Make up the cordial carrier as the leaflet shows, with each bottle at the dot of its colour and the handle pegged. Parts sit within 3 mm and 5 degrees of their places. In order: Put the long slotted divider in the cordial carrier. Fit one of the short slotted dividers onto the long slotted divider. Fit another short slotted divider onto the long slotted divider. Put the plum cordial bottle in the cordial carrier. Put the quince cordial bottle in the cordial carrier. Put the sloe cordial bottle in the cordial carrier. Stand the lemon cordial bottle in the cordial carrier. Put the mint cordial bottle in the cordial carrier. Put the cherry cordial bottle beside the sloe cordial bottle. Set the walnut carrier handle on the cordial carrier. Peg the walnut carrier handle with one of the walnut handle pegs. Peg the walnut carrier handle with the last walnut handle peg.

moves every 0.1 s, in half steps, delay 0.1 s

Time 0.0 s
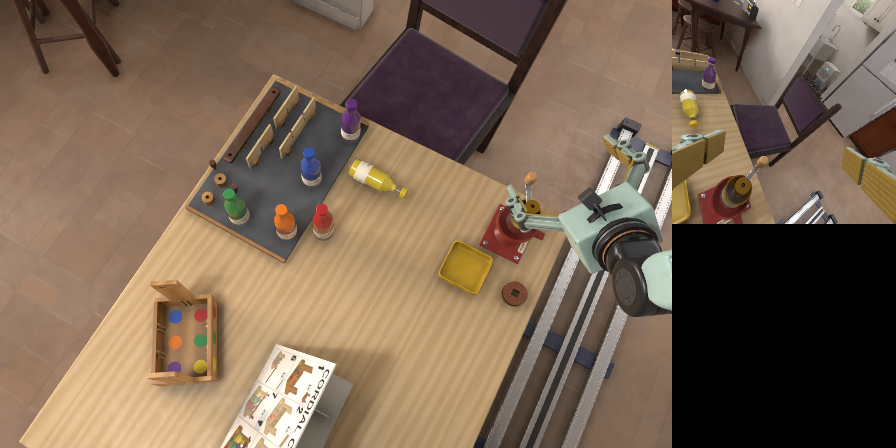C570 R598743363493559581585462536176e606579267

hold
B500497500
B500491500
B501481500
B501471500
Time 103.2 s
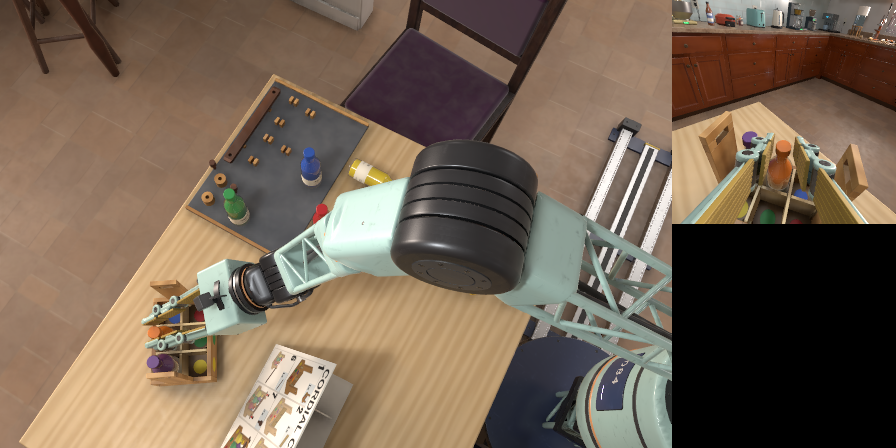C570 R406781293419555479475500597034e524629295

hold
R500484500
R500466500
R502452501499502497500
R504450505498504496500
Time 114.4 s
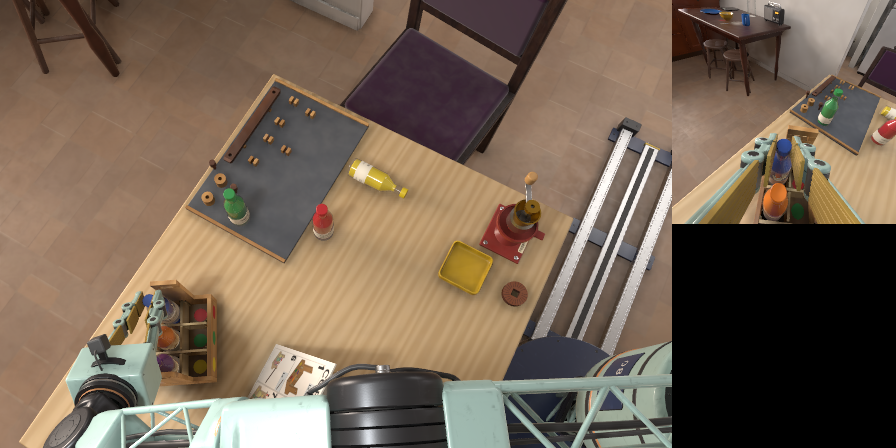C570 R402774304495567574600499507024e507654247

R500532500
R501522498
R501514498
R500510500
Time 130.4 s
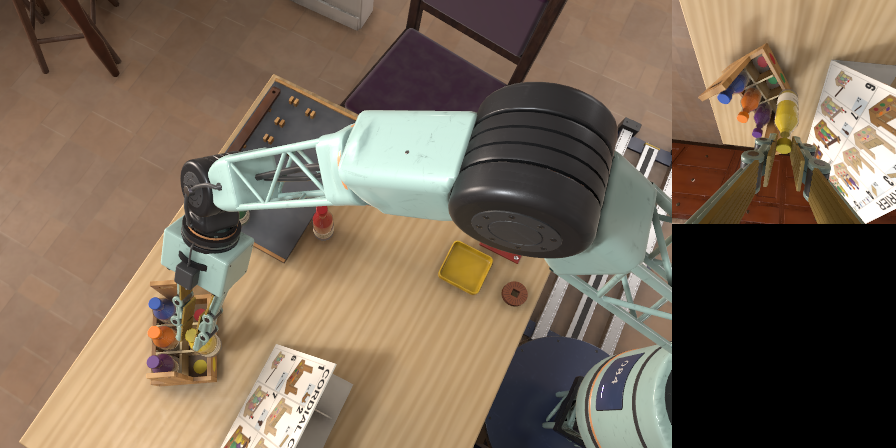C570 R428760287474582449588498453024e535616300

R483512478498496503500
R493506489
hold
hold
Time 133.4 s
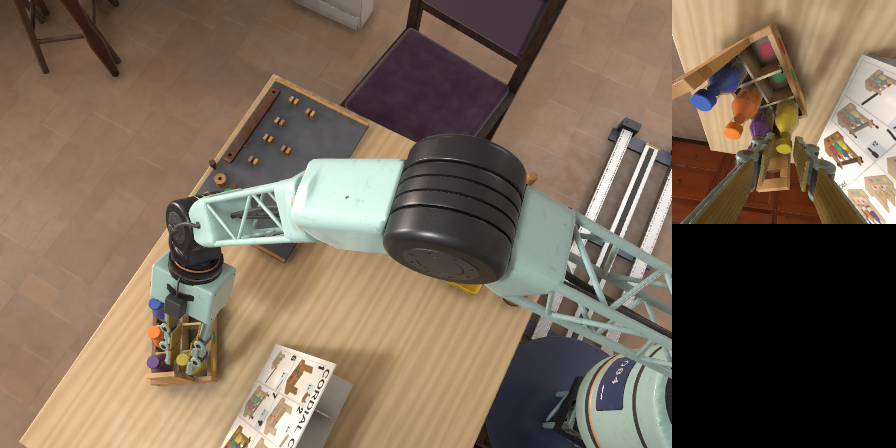C570 R419782280475581447590499457034e523633299

R500466500
R502454501502498504500
R502456508508498507500
R507454527514498515500
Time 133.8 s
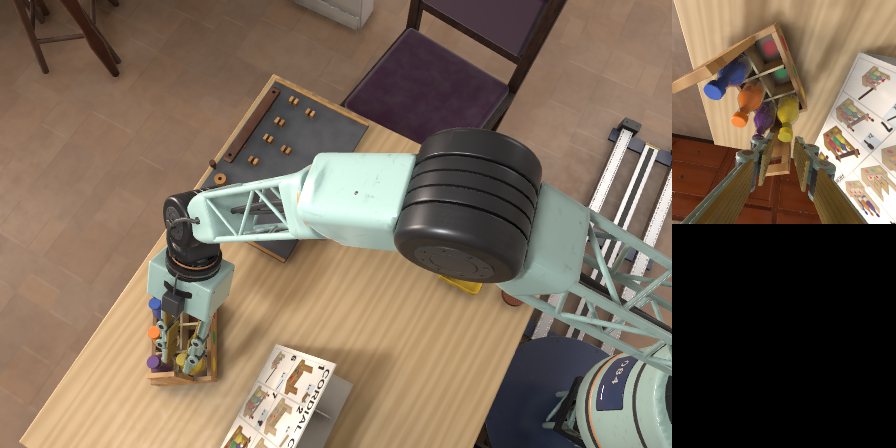C570 R419775281474581448590502457034e526629298

R512454546520496521500
R517462558526494522500
R516474560529494522500
R516484560531494518500
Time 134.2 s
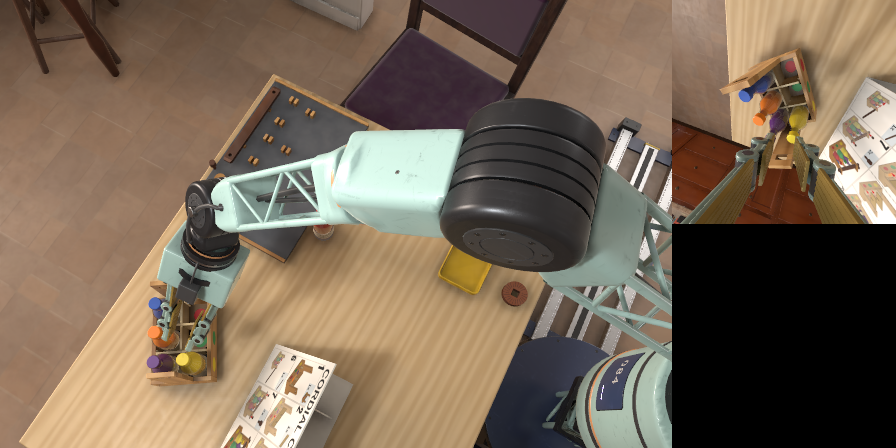C570 R422766291462583459590522462034e534616298

R516490560534494517500
R513494556535492516500
R514496555537492512500
R513498554537492508500
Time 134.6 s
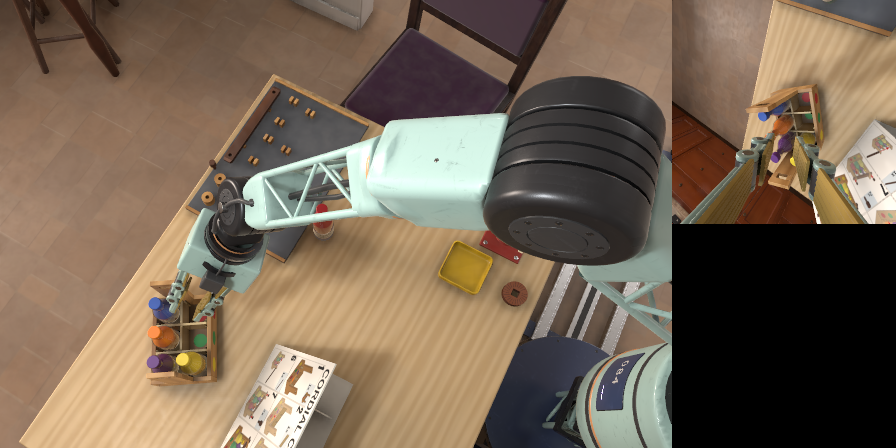C570 R425763304452585476587542475034e541607297

R514498552537492508500
R515500550538492506500
R514502548537492503500
R512504546538490502500
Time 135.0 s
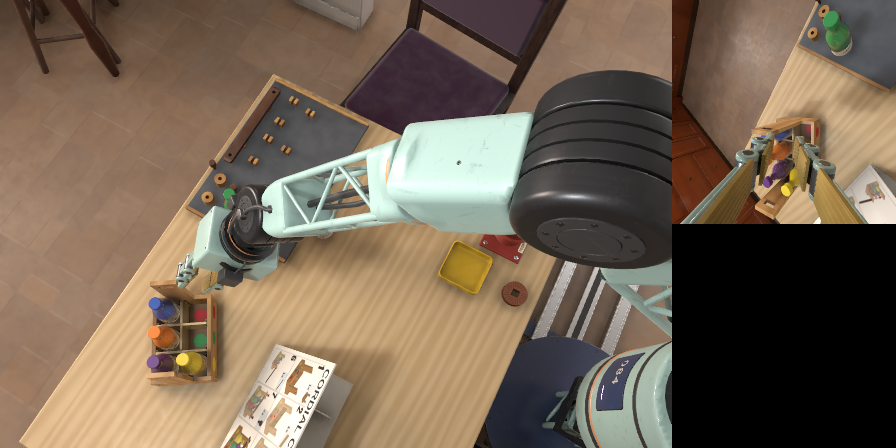C570 R428763315448585495585551493034e545602295

R513504545538490499527
R512504535529494498500
R509504521520498498500
R507506516516498500500
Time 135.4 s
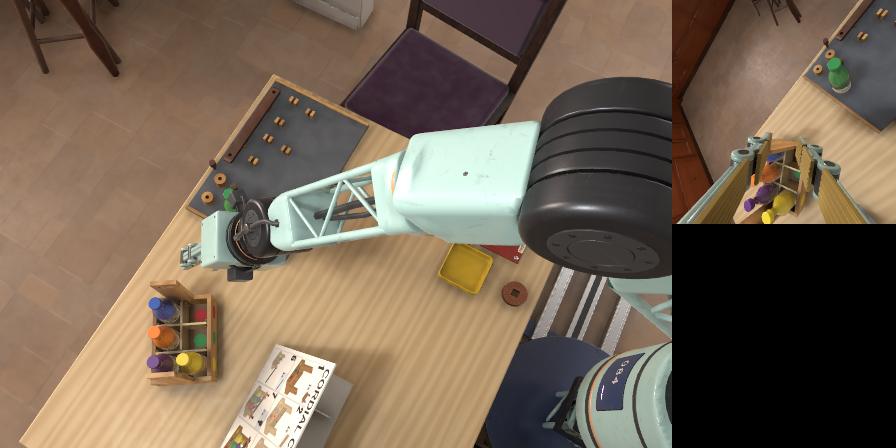C570 R430763324448585510585551510050e546600293

R504504514514498499500
R505504515514498499500
R508506518515498497500
R512506530524494495500
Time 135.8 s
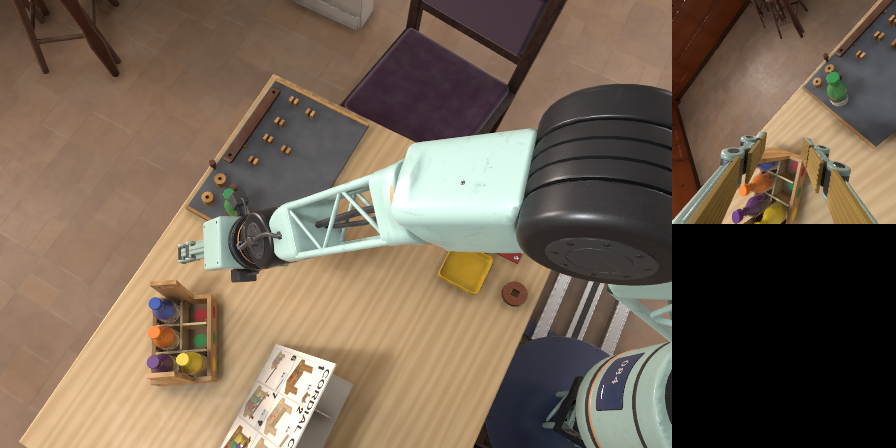C570 R431763327448583517585550517061e546601291

R514506543533492491500
R515506550537492489500
R517508550537494489500
R515508553535494488500
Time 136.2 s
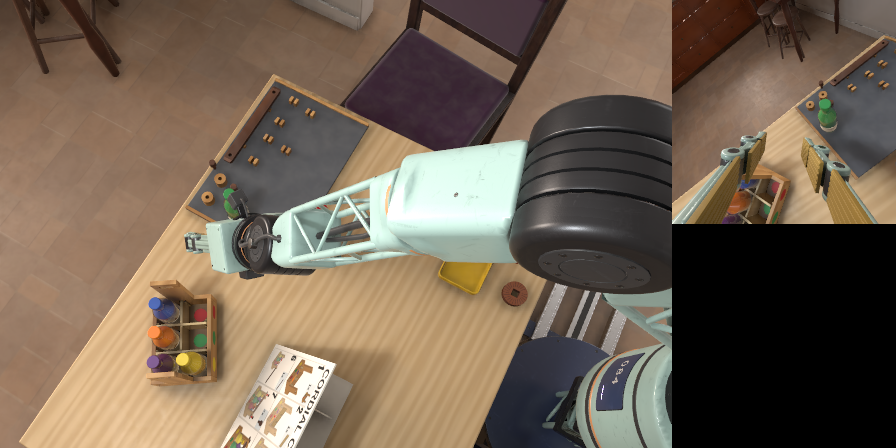C570 R434764337450581532586539533061e544602290

R514508552536494486500
R514510555537494484500
R515512557535496483500
R515514562533498482500
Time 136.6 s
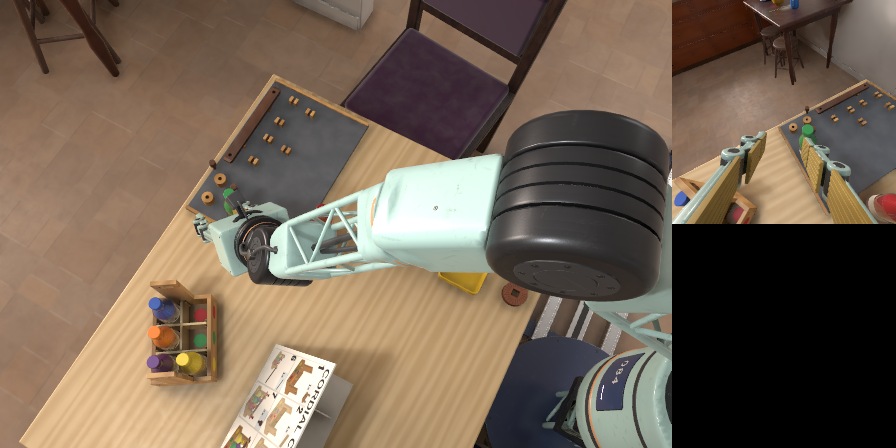C570 R437766348456575549586521546061e540605289

R513516556531500483500
R509516544524500486500
R505514531517502491500
R503510515510502494500
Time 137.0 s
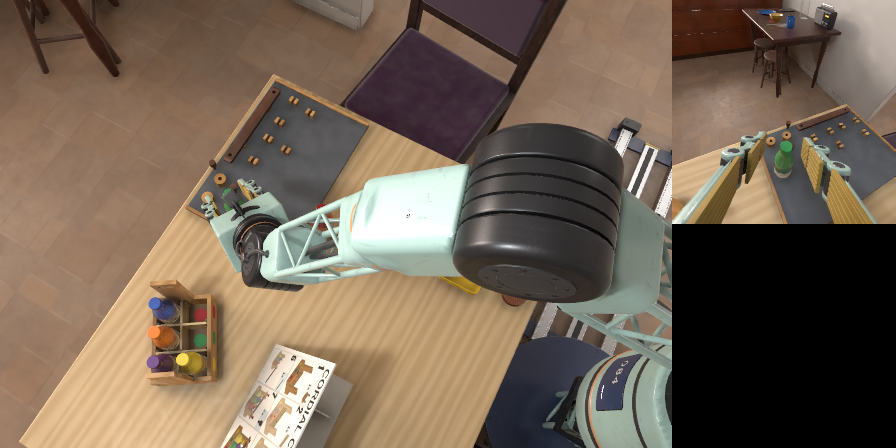C570 R439769359463570561587503550061e535612290

hold
hold
hold
hold
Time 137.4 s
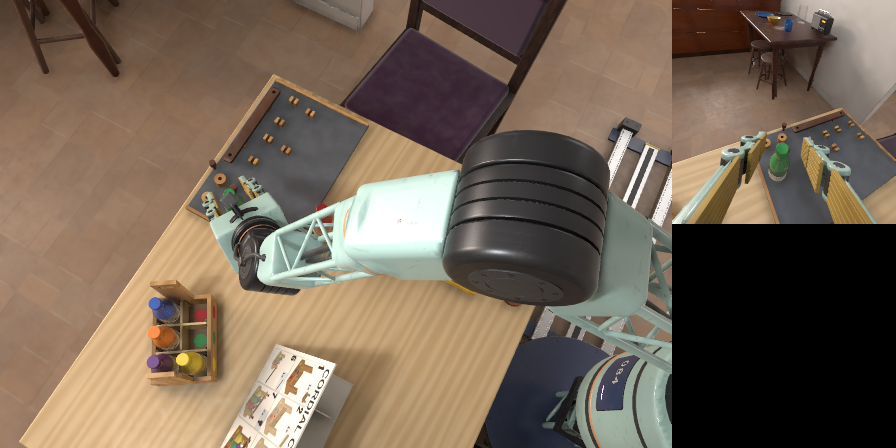C570 R439770360464569563587499549061e533614290

R497502501500500500480
R495512504
R495526509
R493534512501500503500
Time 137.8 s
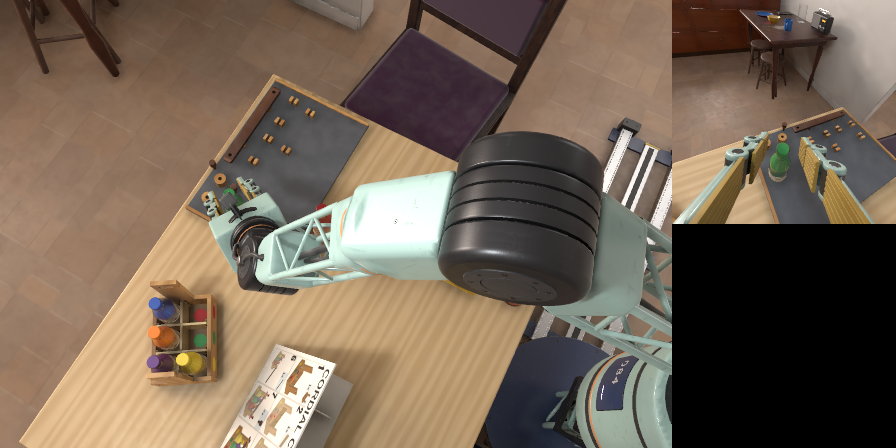C570 R439772361465569563587499549047e533615290

R492536514
R493532512
R495526509500500500500
R496516507
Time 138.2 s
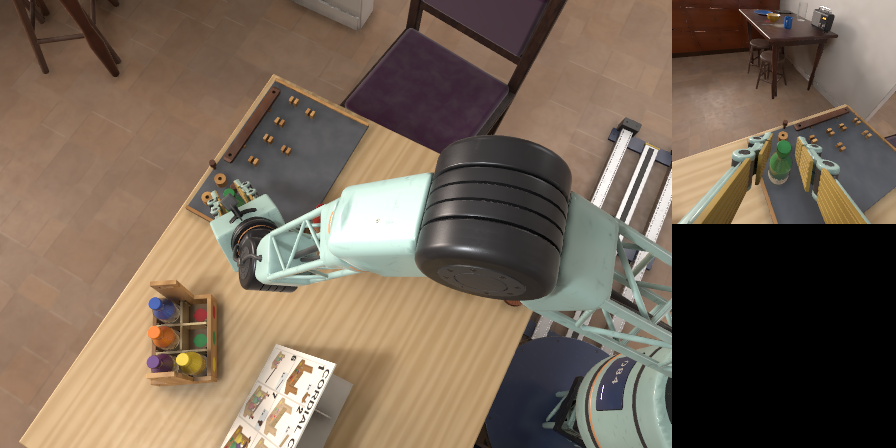C570 R437779363464568564587500549041e529621292

R497512505
hold
hold
hold
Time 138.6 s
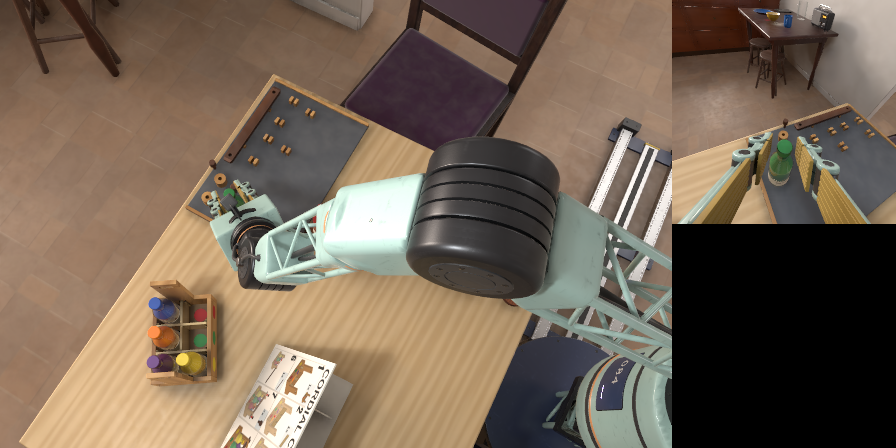C570 R437781364464568564587500549041e527624293

R500500500500500500460
hold
hold
hold
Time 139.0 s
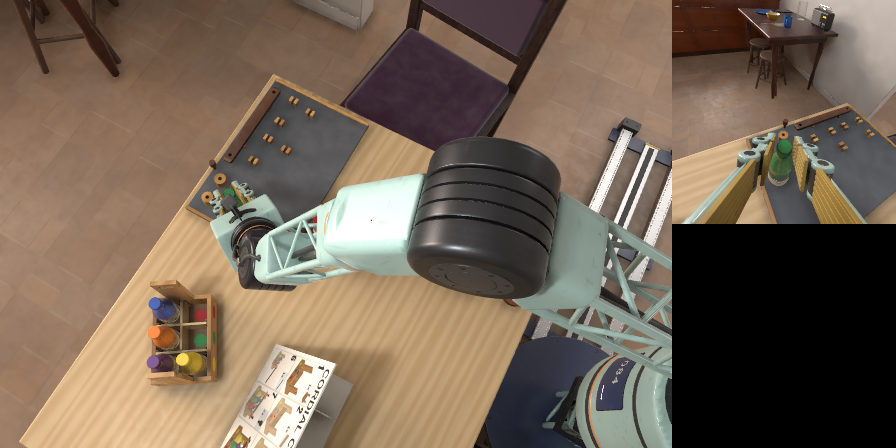C570 R437781364464568564587500549025e527624293

hold
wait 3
R500484500
R501468498
R500450488500498500500
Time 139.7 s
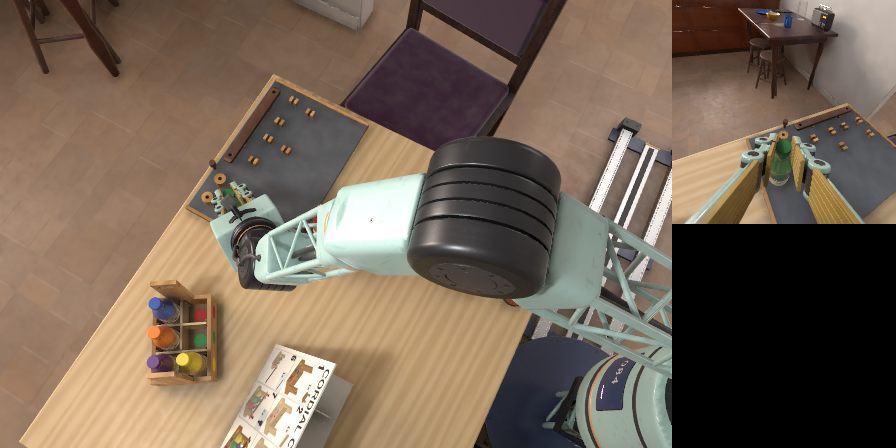C570 R437780364464568564587500549024e528623293

R496442472500496500500
R492444447500494500500
R487452423500494500500
R483462407502492501500
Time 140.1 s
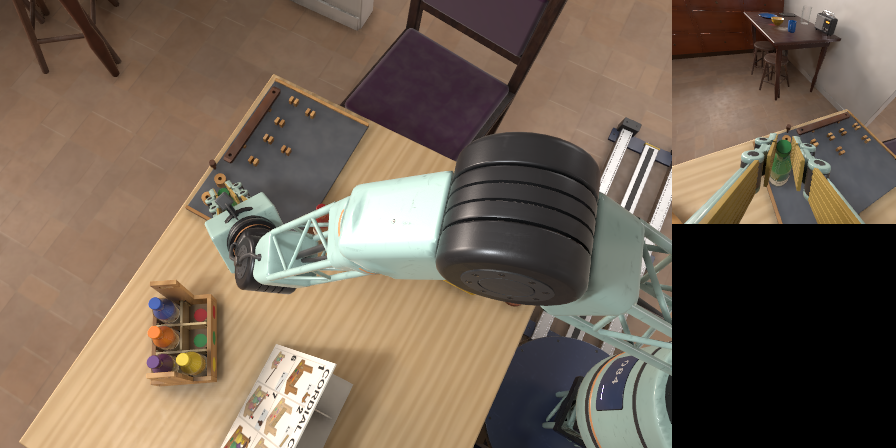C570 R436769358462569562586500552024e533614289

R481470401500490500500
R482480399500490500500
R482486399500488500500
R479490397500488500500
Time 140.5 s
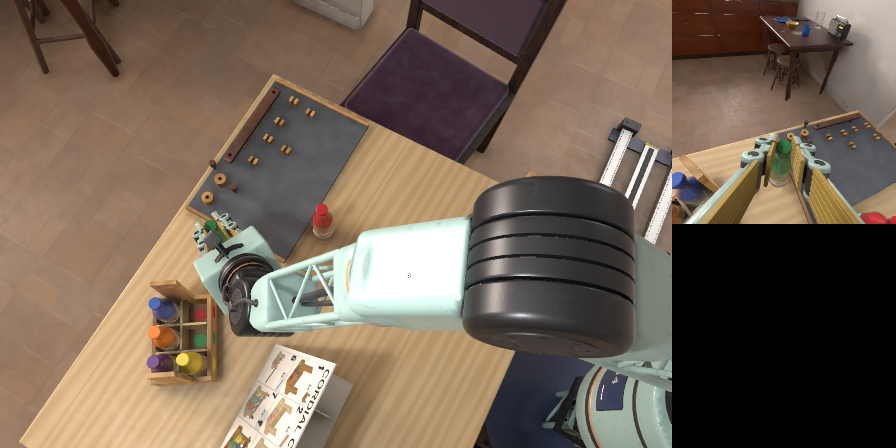C570 R432763337458568560582500557024e535609276

R481492398498488499500
R479496397498488499500
R478496399498488499500
R479500405500490500500
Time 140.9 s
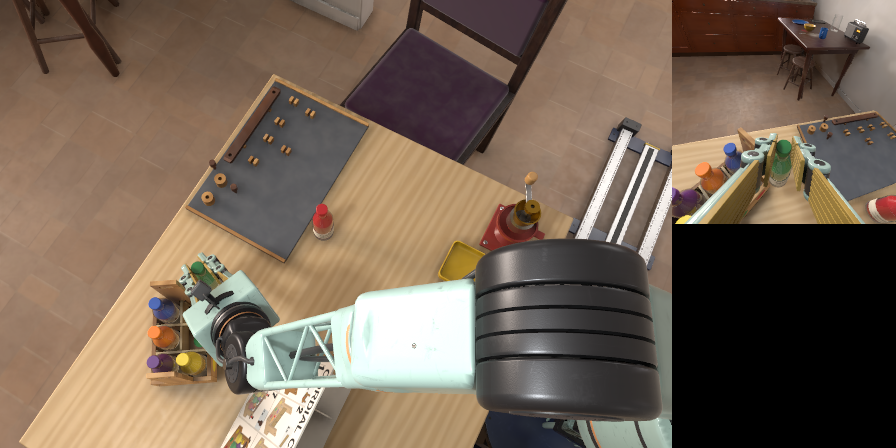C570 R428761315453568556577500564024e535607264

R479502416499492502500
R481502433499494502500
R483502450498494499500
R484502468
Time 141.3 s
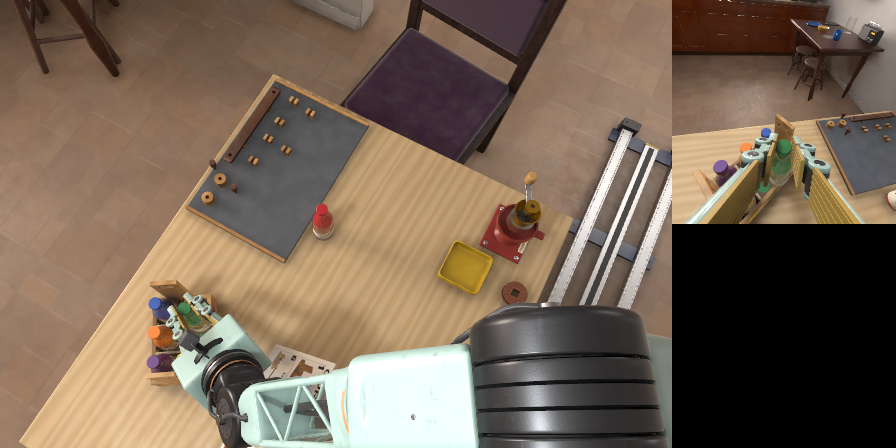C570 R424762297450568554573500568024e534608253

R485502478
R493500489499498502500
hold
hold
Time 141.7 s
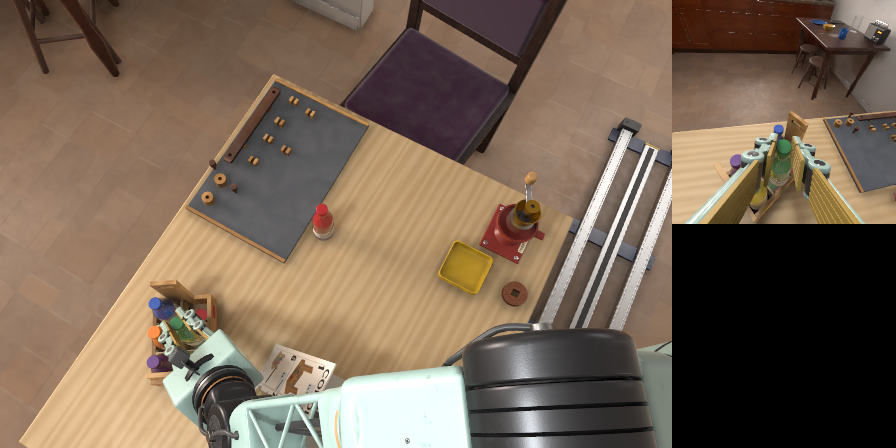C570 R421762292449568552572500569024e533609251

R500498500
hold
R498504499
R494510499
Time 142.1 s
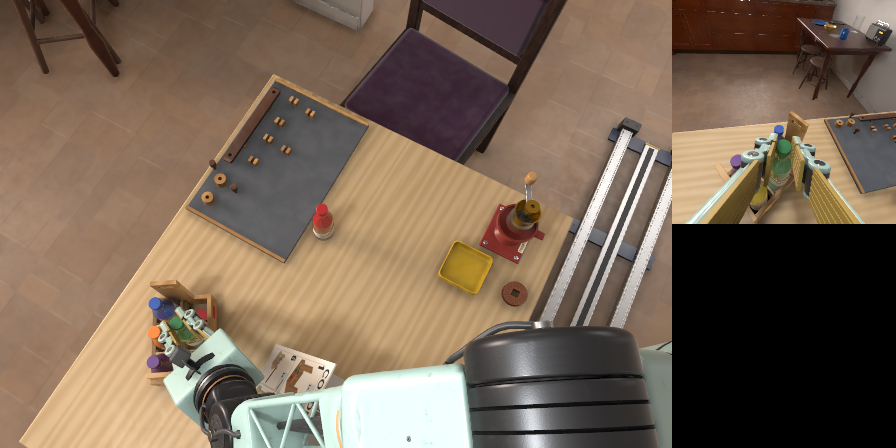C570 R421762292449569552572500570024e533609251

R489518498
R491520499
R494522499
R498522499
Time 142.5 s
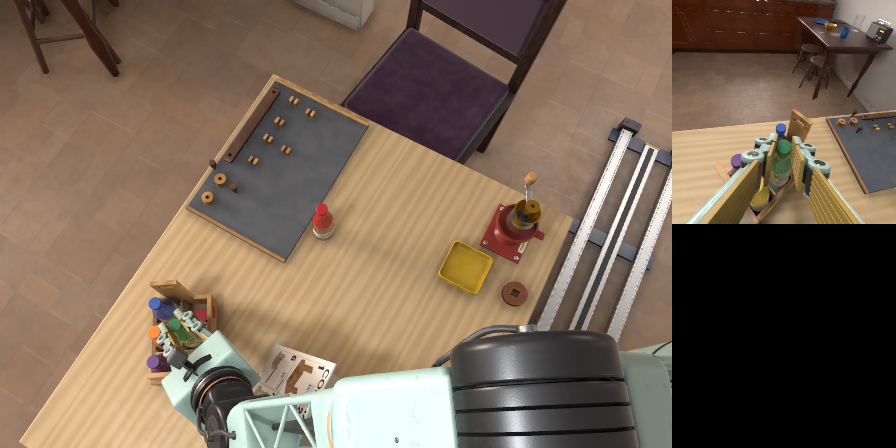C570 R419766292449569552572500570024e531612251

R501524498
R500530500
R500536500
R500540500
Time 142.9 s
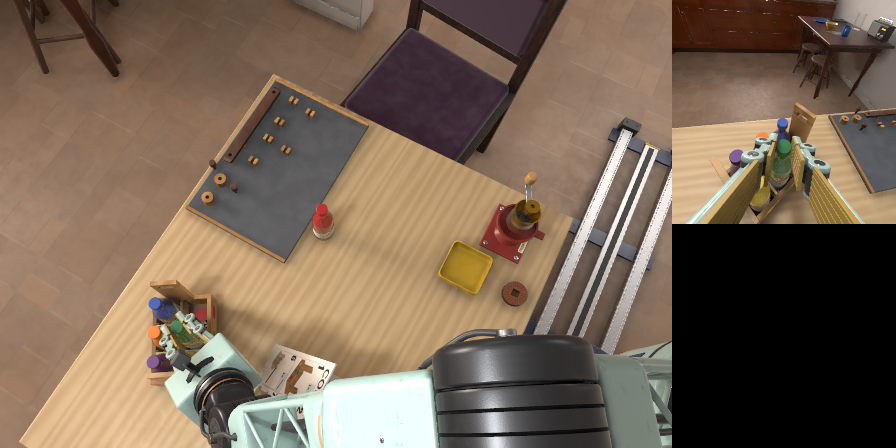C570 R419772292449568552572501570024e528616250

R501534498
R503526499
R502516501
R500510500500500500500
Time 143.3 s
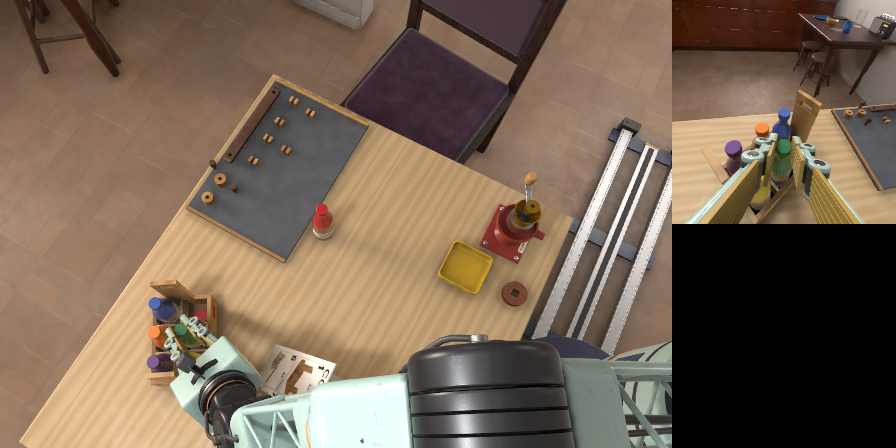C570 R419780292449568552572500570024e524621250

R500508500
hold
hold
hold
